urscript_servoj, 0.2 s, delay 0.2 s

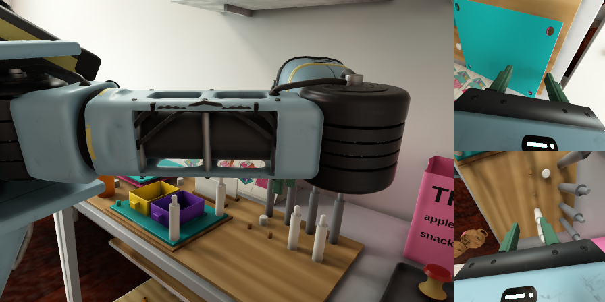R joints 123 63 -91 104 -86 94 -48, 491 -353 165, -1 1 -100, 100 -2 -1, 43. L joints 107 57 -84 81 104 -78 20, 562 343 85, 1 -35 -94, 3 94 -35, 66. Torso joints 403. Base. Camera -61 -621 417, 76 58 -29, 62 -78 5
servoj([2.1386, 1.0944, -1.5803, 1.8121, -1.5001, 1.6349, -0.8321]) # right
rq_move(155) # right
servoj([1.8650, 0.9902, -1.4678, 1.4156, 1.8113, -1.3659, 0.3544]) # left
rq_move(102) # left
set_torso([0.403])
set_base([0.000, 0.000, 0.0000])

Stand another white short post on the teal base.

servoj([2.0887, 1.0912, -1.5925, 1.7104, -1.5516, 1.5860, -0.9272]) # right
set_base([0.000, 0.000, 0.0002])
